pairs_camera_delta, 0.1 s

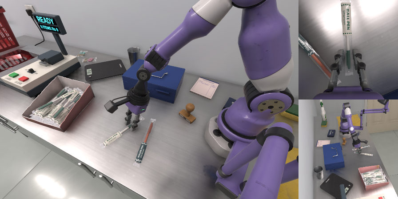R -68 90 463, -27 79 56, -66 -57 48, 21. Camera 409, 0 -71 -71

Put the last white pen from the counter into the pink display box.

position x=-1 y=+1 z=+1 rotation rx=+0.2 ry=-0.2 rz=+0.2 grip=-3
